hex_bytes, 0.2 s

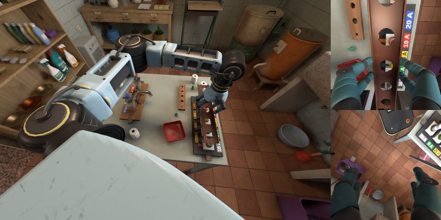R 454 288 20, 0 100 0, -54 0 84, 112, tips 19 -66 131, 19 66 131, -19 66 131, -19 -66 131. L 191 423 284, -1 100 0, 100 1 -8, 53, tips 19 35 131, 19 -34 131, -19 -34 131, -19 35 131. Base. Head 35 57. Camera 542, 0 84 54, 100 0 0

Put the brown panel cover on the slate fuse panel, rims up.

80080080080080080000080080080080080080080080080080080080079F8858518057FF810A97800800800800800800800800800800800800800800800800800
